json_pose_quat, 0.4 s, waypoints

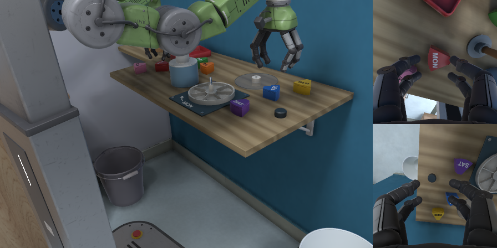R 426 -315 167, 0 0 -100, 0 100 0, 53, tips 18 -35 146, 18 34 147, -18 34 147, -18 -34 147. L 530 296 67, 0 0 -100, 17 -99 0, 53, tips 18 34 146, 18 -35 147, -18 -35 147, -18 35 147. Base. Camera -315 -739 463, 59 64 -49, 70 -71 -9
{"right": {"position": [0.426, -0.315, 0.167], "rotation": [0.001, 0.000, -1.000, 0.000], "gripper": 0.053, "thumb": [0.018, -0.035, 0.146], "index": [0.018, 0.034, 0.147], "middle": [-0.018, 0.034, 0.147], "ring": [-0.018, -0.034, 0.147]}, "left": {"position": [0.530, 0.296, 0.067], "rotation": [0.000, 0.996, 0.085, -0.002], "gripper": 0.053, "thumb": [0.018, 0.034, 0.146], "index": [0.018, -0.035, 0.147], "middle": [-0.018, -0.035, 0.147], "ring": [-0.018, 0.035, 0.147]}, "base": [0.000, 0.000, 0.000]}

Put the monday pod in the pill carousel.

{"right": {"position": [0.425, -0.315, 0.167], "rotation": [0.000, 0.000, -1.000, 0.000], "thumb": [0.018, -0.034, 0.146], "index": [0.018, 0.035, 0.147], "middle": [-0.018, 0.035, 0.147], "ring": [-0.018, -0.035, 0.147]}, "left": {"position": [0.533, 0.294, 0.067], "rotation": [0.000, 0.996, 0.086, 0.001]}}
